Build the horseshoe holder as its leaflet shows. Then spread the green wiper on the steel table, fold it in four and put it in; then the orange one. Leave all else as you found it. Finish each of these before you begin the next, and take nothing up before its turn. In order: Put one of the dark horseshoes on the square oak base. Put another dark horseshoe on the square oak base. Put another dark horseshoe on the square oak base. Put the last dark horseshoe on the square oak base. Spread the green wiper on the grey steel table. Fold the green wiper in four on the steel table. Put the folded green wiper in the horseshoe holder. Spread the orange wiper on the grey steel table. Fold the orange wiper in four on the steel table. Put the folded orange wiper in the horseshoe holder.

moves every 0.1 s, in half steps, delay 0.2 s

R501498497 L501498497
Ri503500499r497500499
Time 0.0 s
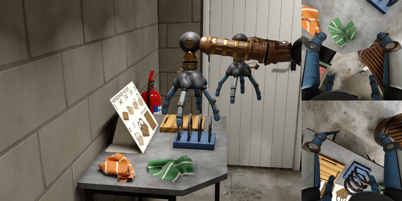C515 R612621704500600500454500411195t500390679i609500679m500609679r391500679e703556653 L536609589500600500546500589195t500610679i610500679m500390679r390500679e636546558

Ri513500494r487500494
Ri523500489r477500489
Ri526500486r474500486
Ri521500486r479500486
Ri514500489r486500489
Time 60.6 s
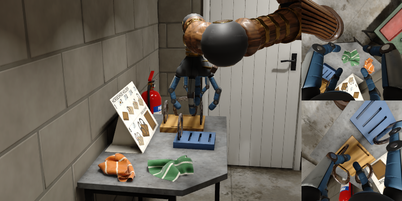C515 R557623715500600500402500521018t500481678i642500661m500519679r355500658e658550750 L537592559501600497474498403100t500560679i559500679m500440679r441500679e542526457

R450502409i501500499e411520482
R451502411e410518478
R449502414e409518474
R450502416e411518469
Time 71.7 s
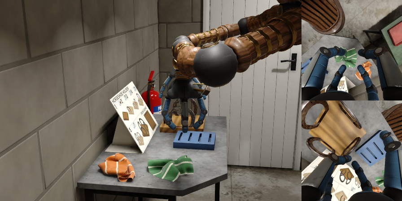C515 R539620709499600501480501402010t500484678i620500675m500514678r380500675e634535752 L528616569502600498497498400058t500539679i539500679m500461679r461500679e539540465

R511464403499498498500i513500490r488500492 L469580532503476503500t500497499i495500498m500505498r505500498
R513464403499498498500t500499500i509500493r491500494 L470580531503476503500t500488496i484500494m500516493r516500494
R513464403499498498500i505500496r494500496e439492483 L472580529501478504500t500498501i499500501m500500501r501500501
R513464403499498498500r495500496e433492478 L477580525501482504500t500497499i494500498m500506498r506500498
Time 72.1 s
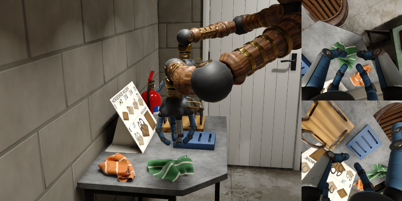C515 R541612689500600501482501402029t500476679i642500661m500524679r361500663e626532751 L521634576501600499515499401045t500533678i532500678m500469678r468500678e539552473

R512464405499498498500i501500499e433492476 L483578518503486503500t500505503i509500504m500491504r491500504
R512464405499498498500 L489572510i506500502r494500502
R514464404 L495566504501498502500e506528519
R511464403499498498500 L500560500e505522515
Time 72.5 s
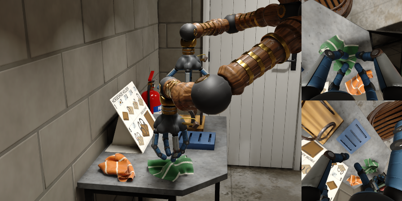C515 R544604668501600501483501402029t500476679i645500658m500525679r355500658e613530747 L516652581501600500527500404039t500530678i528500677m500472677r472500677e540562481

R512464405 L502552499t500501500
R512464405499498498500 L502538499
R513466407e420486445 L502526499
R510472425499498498500 L502516499
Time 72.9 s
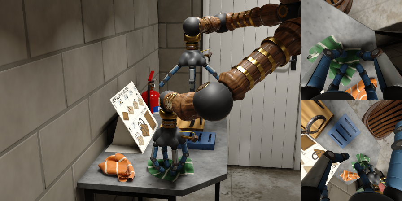C515 R546596647502600502484502401029t500476679i645500658m500525679r355500658e597528739 L515665582500600500527500404045t500533679i532500679m500468679r468500679e542568484

R507480447 L502512499
R506490473 L502506499
hold
hold
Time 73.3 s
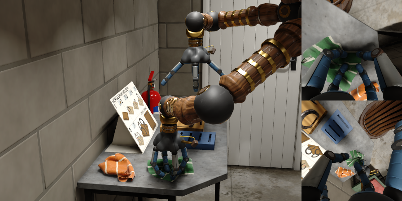C515 R548591632503600502485503401029t500476679i646500658m500525679r355500658e582526729 L515669582500600500527500404045t500533679i532500679m500468679r468500679e543570485

R503498501
hold
hold
hold
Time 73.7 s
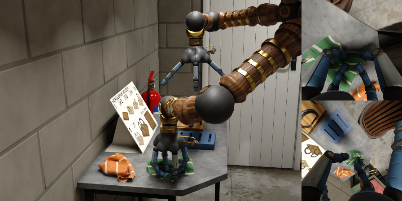C515 R548591632503600502485502401029t500476679i646500658m500525679r355500658e582526728 L515669582500600500527500404045t500533679i532500679m500468679r468500679e543570485

L502496499
hold
L502498499
hold
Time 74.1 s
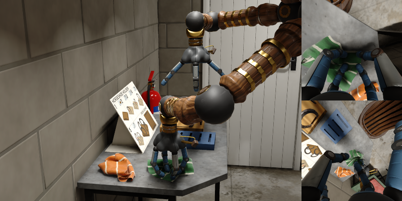C515 R548591632503600502485502401029t500476679i646500658m500525679r355500658e582526728 L515669582500600500527500404045t500533679i532500679m500468679r468500679e543570485

hold
L502502499
hold
L502502499
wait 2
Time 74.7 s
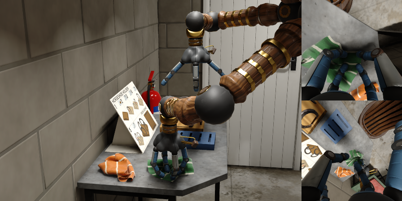C515 R548591632503600502485502401029t500476679i646500658m500525679r355500658e582526728 L515669582500600500527500404045t500533679i532500679m500468679r468500679e543571485

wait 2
L502500499
L502502499
hold
L502502499i501500501
hold
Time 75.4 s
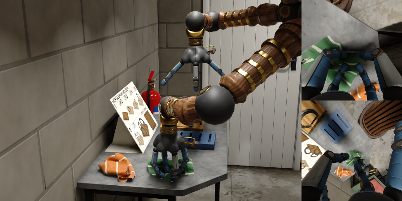C515 R548591632503600502485502401029t500476679i646500658m500525679r355500658e582526728 L515670582500600500527500404045t500533679i532500678m500468679r468500679e543571485

hold
Rt500499501
Rt500487505i496500504m500512504r504500504 Li502500501
Rt500462508i484500512m500540508r516500512
Rt500440505i472500518m500567504r528500518
Rt500437498i469500517m500566498r530500517
Rt500454493m500549492r521500510 Li503500501
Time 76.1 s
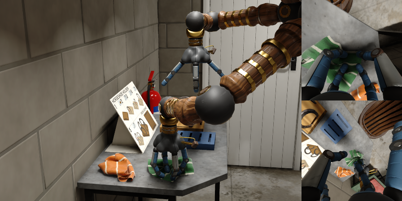C515 R548591632503600502485502401058t500460684i641500662m500538683r359500662e582526728 L515670582500600500527500404045t500533679i532500678m500468679r468500679e543571485

Rt500473492
Rm500511496
Li503500502r499500501
Rt500499500
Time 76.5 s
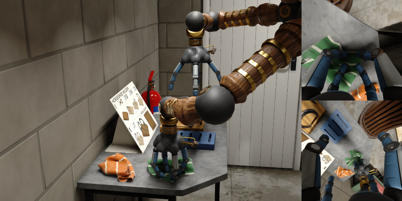C515 R548591632503600502485502401192t500394681i611500679m500606681r389500679e582526728 L515670582500600500527500404045t500533679i532500678m500468679r468500679e543571485

R502500499t500508501i497500500m500498500r503500500 Lt500497500i499500501m500503500r502500500
R496504499t500514501i491500500m500492500r509500500 Lt500495500i496500500m500505500r505500500
R487510498500498500500t500512500i488500500m500489500r512500500 L502504499t500495500i495500500r505500500
R484512497t500508499i489500499m500489499r511500499 Lt500495500i495500500m500505500r505500500
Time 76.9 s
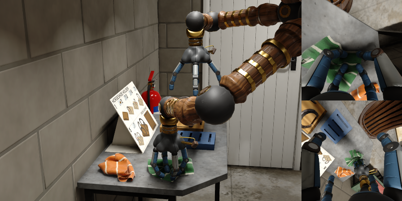C515 R548591632503600502485502401195t500391679i609500679m500609679r391500679e582526728 L515670582500600500527500404045t500532679i532500679m500468679r468500679e543571485

R484514495t500505499i489500499m500490499r511500499 Lt500495500i496500501m500505500r505500500
R481516494501498502500t500504500i489500500m500489500r511500500 L502502499t500495500i497500501m500505500r505500500
R477518495t500505500i487500500m500488500r512500500 Lt500495500i496500501m500505500r505500500
R473520494498498501500t500506500i487500500m500488500r513500500 Lt500495500i496500501m500505500r505500500
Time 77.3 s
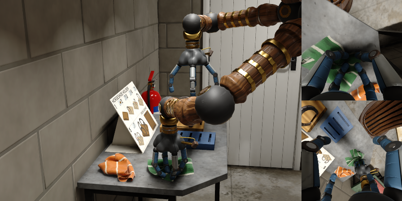C515 R544594632503600502486502401170t500405679i594500679m500594679r406500679e581527727 L515670582500600500527500404032t500526679i525500678m500474679r474500679e543571485

R471522495498498501500t500508500i488500500m500488500r512500500 Lt500495500i496500500m500505500r505500500
R471524495501496502500t500508500i487500500m500488500r512500500 Lt500494500i496500500m500506500r505500500
R471524495t500509500i487500500m500488500r512500500 Lt500494500i496500501m500506500r505500500
R471522495499498503500t500509500i488500500m500488500r512500500e489506487 Lt500494500i496500501m500506500r505500500
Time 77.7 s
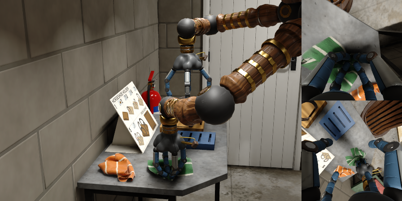C515 R538599631503600501487502401148t500413679i579500679m500580679r421500679e579530725 L515670582500600500527500404020t500519679i520500678m500479679r480500679e543571485

R471522495499498503500t500509500i488500500m500488500r512500500 Lt500494499i496500500m500506499r505500500
R470522493499498503500t500509500i488500500m500488500r512500500 L502502499t500493499i495500500m500507499r506500499
R470524493t500510500i488500500m500488500r512500500 Lt500497499i494500500m500503499r507500499
R469524496501498502500t500512500i488500500m500488500r512500500 Li496500499r502500498
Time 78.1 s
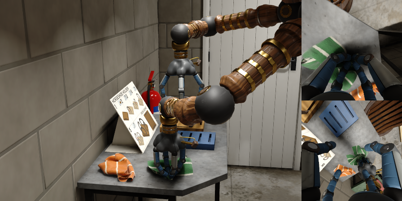C515 R531604630502600501490501401122t500424679i565500679m500566679r435500679e576532722 L515669582500600500527500404011t500514680i516500679m500484680r484500680e543571485

R469522496501496502500t500512500i488500500m500488500r512500500 L501504497t500492496i493500496m500509496r509500496
R471522495499496503500t500512500i488500500m500488500r512500500 L501494497t500488494i489500493m500514493r513500493
R471524495t500512500i488500500m500488500r512500500 L503484497t500486493i486500492m500517491r517501491
R471524495499498503500t500512500i488500500m500488500r512500500 L506476494503502503500r516501491
